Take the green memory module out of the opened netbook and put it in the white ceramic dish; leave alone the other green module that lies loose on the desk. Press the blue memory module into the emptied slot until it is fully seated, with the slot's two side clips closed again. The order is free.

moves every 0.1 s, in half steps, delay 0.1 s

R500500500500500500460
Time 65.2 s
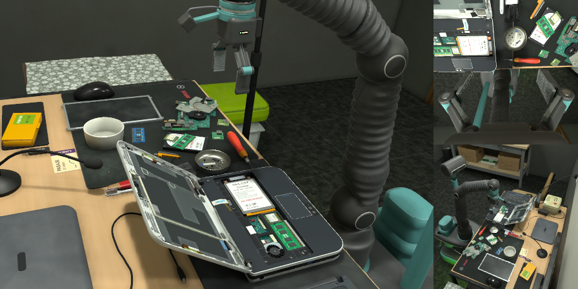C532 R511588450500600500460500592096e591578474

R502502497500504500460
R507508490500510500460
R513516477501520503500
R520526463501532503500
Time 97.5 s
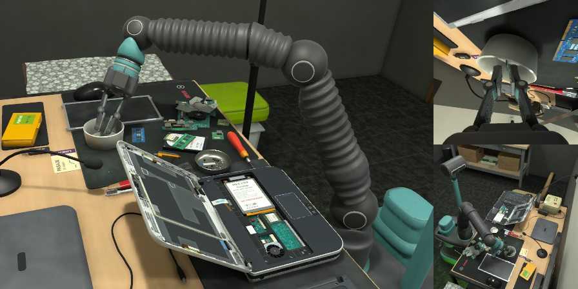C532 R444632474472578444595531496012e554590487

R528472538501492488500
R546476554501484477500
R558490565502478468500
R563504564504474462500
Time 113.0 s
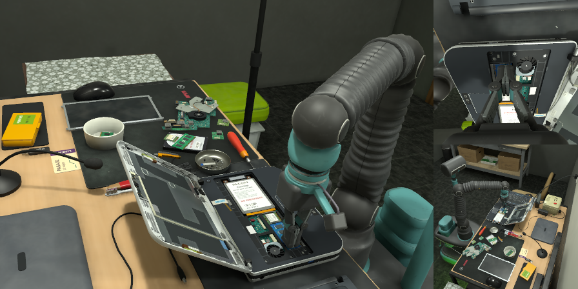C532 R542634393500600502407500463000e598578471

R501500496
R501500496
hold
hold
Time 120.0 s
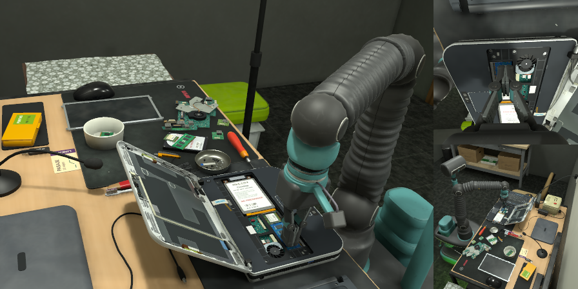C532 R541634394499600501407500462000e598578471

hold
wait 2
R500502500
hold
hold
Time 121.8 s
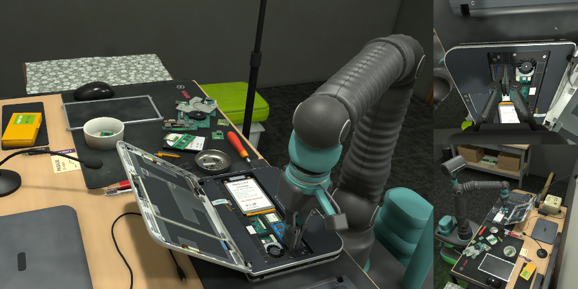C532 R542634393499600502407500462000e598578471

R501506498
R499508497
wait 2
R500506500
R499506502
R497506505
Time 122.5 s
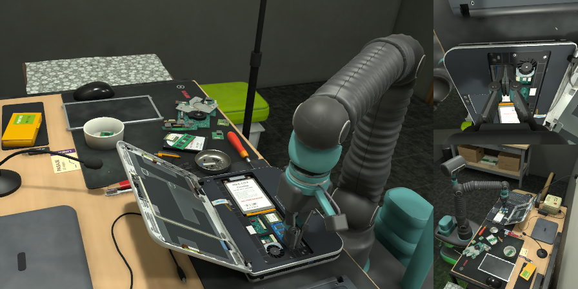C532 R542634393499600501407500462000e598578471

R497504508
R498502506
R498498503
R498494503
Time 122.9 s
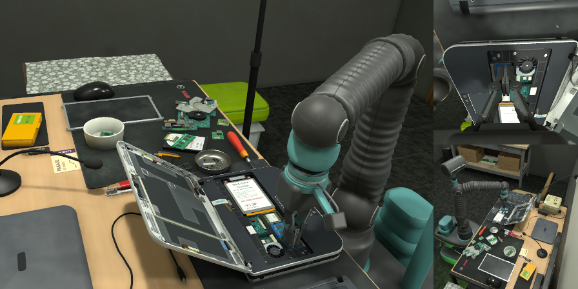C532 R542634394499600501407500462000e599578472

R498490503
hold
hold
hold
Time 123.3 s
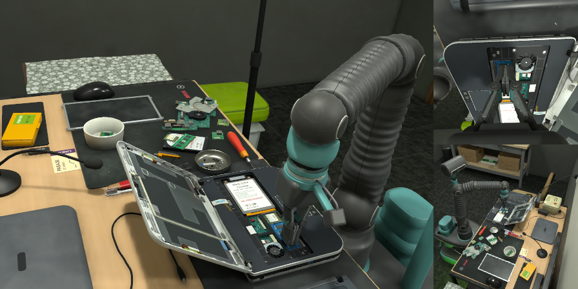C532 R541633394499600501407500462000e599578472

R500496500
R502486501500500500540
R507460504500500500540
R513432509500500500540
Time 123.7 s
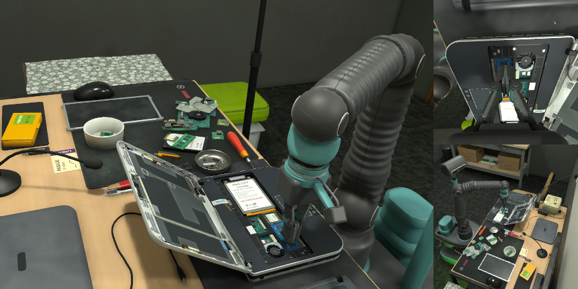C532 R541632394499600501407500462000e599578472

R517420511500500500540
R517424511500500500540
R513444509500500500540
R508464506500500500540
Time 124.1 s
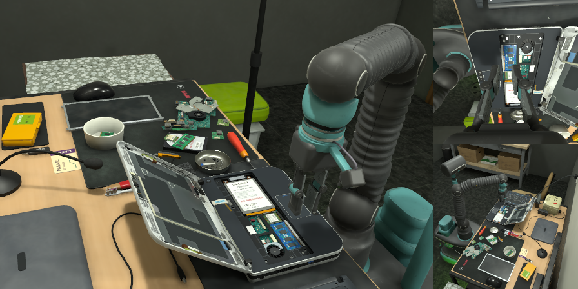C532 R544617396499600501407500462019e600578473

R503484502501500498521
hold
R500500500
hold
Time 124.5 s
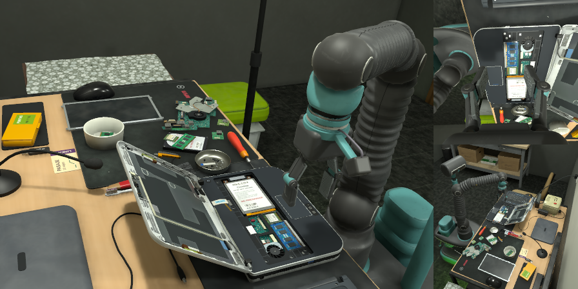C532 R546612397500600502407500462060e600578473

R500502500500500500460
R497508501500500500460
R496518499500500500460
R492534497
R489550495500500500460
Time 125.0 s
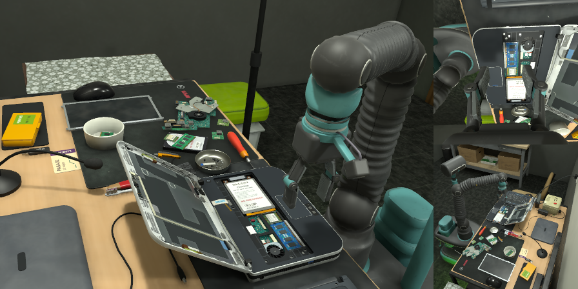C532 R545614397500600502407500462047e600578473

R487558494500500500471
R487558494
R487556494
R489552495
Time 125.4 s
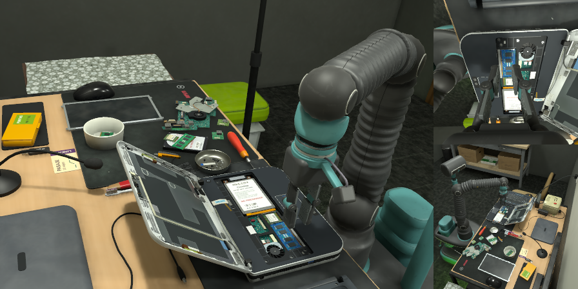C532 R543625396500600502407501462020e599578472

R496538492
R501520491
R503508492
R502502494
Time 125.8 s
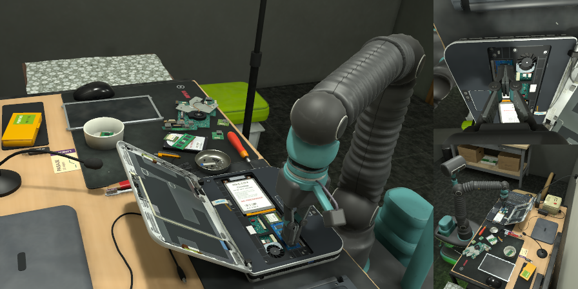C532 R541633394500600502407501462000e598578471

hold
hold
hold
R500502500
hold
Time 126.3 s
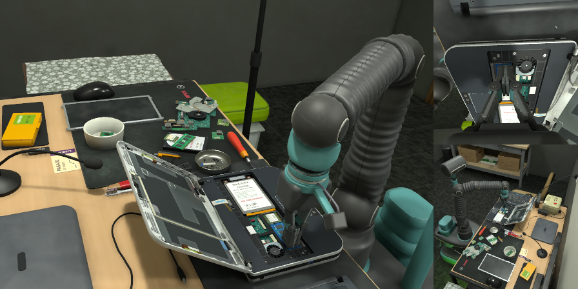C532 R542634393500600502407500462000e598578471

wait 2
R501500498
hold
R502500497
R502498497
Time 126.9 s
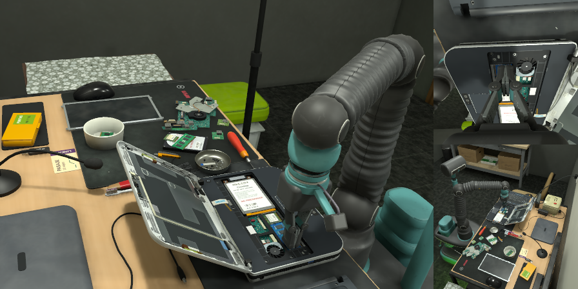C532 R542634393500600502407500462000e598578471

hold
hold
R499502497
R499506497
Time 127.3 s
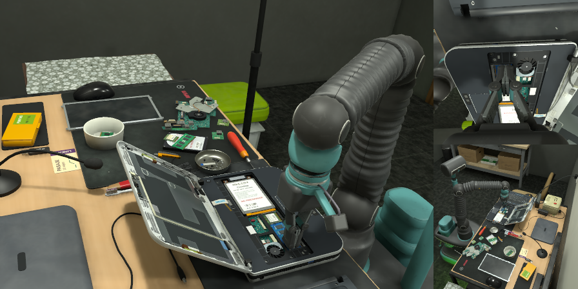C532 R542634393500600502407500463000e598578471

R501508498
R500510500
hold
hold
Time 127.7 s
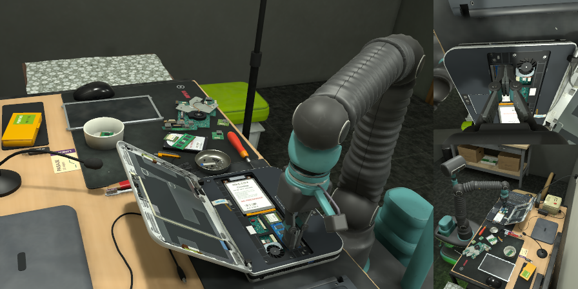C532 R542634393499600501407500462000e598578471

R501508498
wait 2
R500508500
hold
R499508502
R499508504
hold
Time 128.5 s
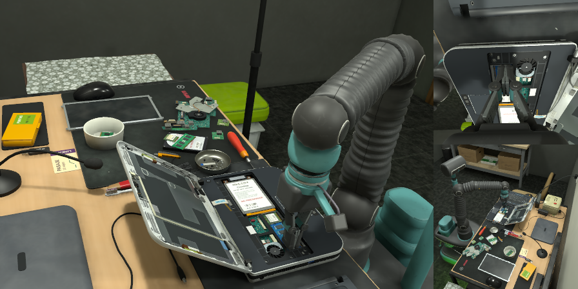C532 R542634393500600501407500462000e598578471

hold
hold
R499504502
R499500502
R499494504
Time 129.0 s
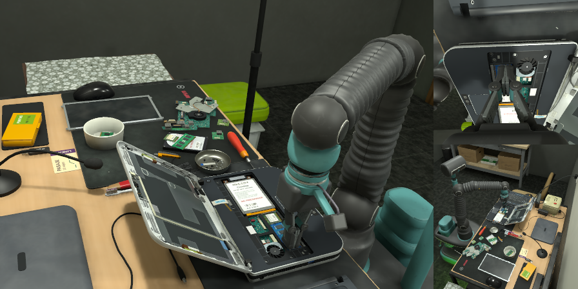C532 R542634393500600501407500462000e598578471

R502486504
R512480508
R522478510
R522480510
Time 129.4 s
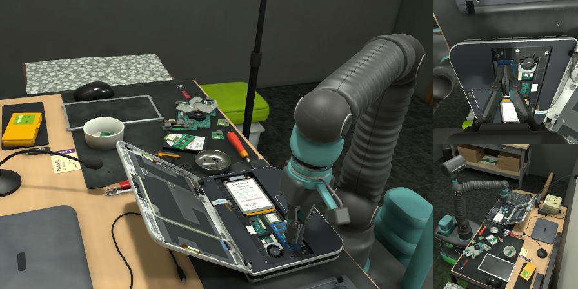C532 R543631395500600502407500463000e599578472

R517486507
R509494504
hold
hold
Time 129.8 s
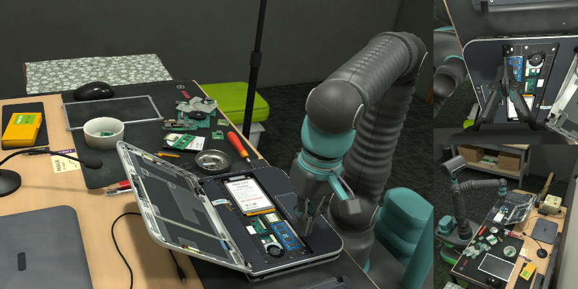C532 R546629396500600502407500462000e601578475

R492506497
R483512493
R478518490
R478518490
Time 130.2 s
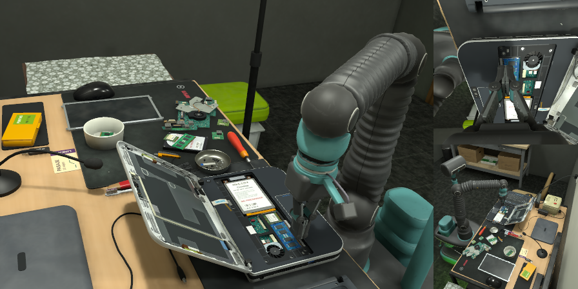C532 R544631395500600502407500462000e600578473

R486516493
R494512494
R502506494
R502502494
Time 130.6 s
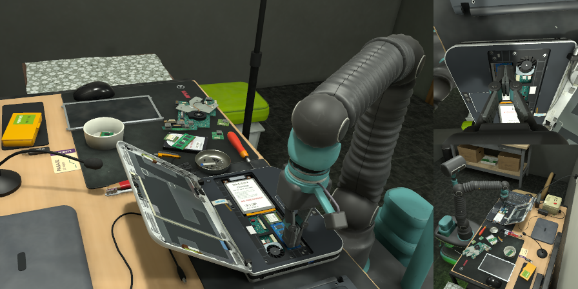C532 R542634393500600502407500462000e598578471

hold
hold
R501502498
R501504498
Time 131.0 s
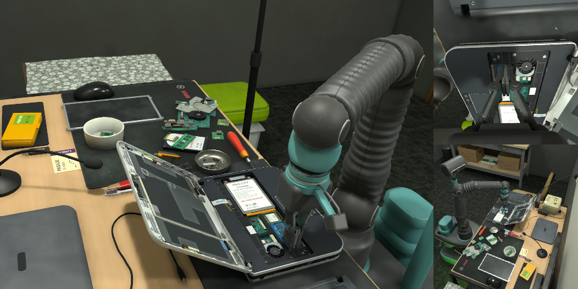C532 R542634393500600502407500463000e598578471

R501504498
R500504500
R500504500
hold
hold
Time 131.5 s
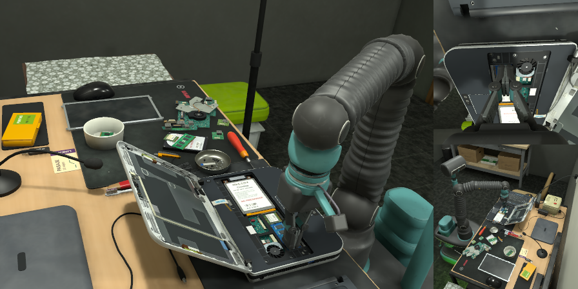C532 R542634393500600502407500462000e598578471

hold
R499504502
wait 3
R499500502
R499498502
R501494503
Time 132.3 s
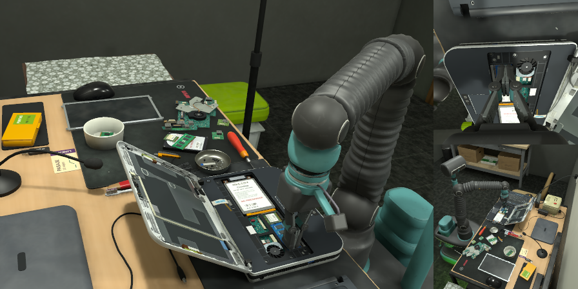C532 R542634393500600501407500462000e598578471

R502488504
R512482508
R521478512
R524480511
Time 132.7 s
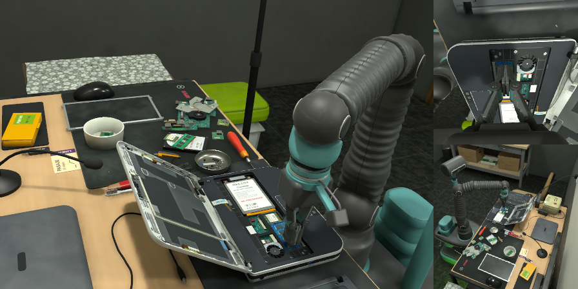C532 R543632394500600502407501463000e599578472

R518488509
R509494504
hold
R500500500
